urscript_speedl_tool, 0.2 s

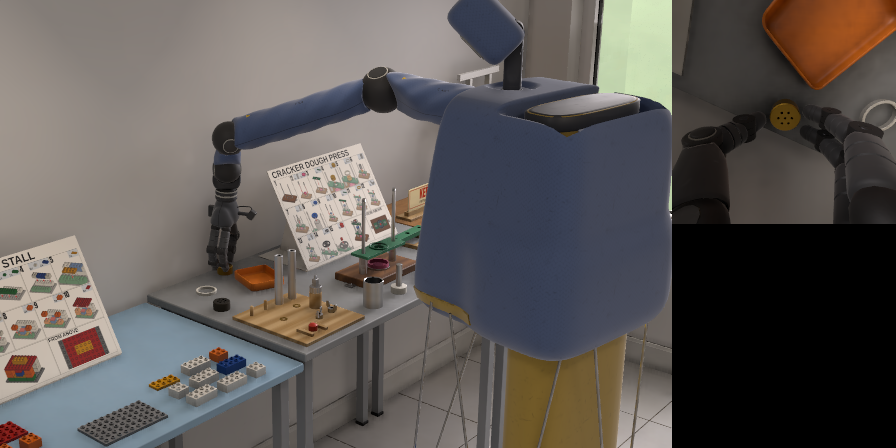R -307 1035 2771, -5 100 2, -27 0 -96, 47, tips 0 -35 177, 15 34 178, -15 33 178. Base. Camera 1815, 0 32 95, 100 0 0

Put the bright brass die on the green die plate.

speedl(in_tool([0.006, 0.001, 0.053, 0.00, 0.00, 0.00]), a=5)
rq_move(191)
set_thumb([0.000, 0.012, 0.000])
set_index([0.000, -0.011, 0.000])
set_middle([0.000, -0.009, 0.000])
set_base([0.000, 0.000, 0.00])
